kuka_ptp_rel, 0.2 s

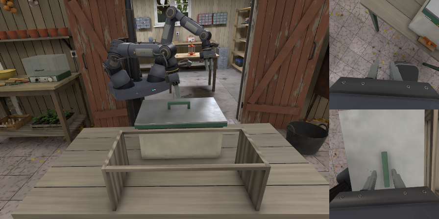R joints -6 66 39 42 -47 80 -28, 657 -11 308, 10 18 -98, 87 -50 0, 40. L joints -24 7 -54 106 -6 47 -29, 406 412 340, 26 0 -97, 0 -100 0, 28. Torso joints 558. Base. Camera 1404 -474 639, -81 41 -43, 47 88 -5

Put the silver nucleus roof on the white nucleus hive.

R: PTP_REL {A1 1.58, A2 -6.60, A3 0.77, A4 8.01, A5 1.75, A6 0.16, A7 2.99}
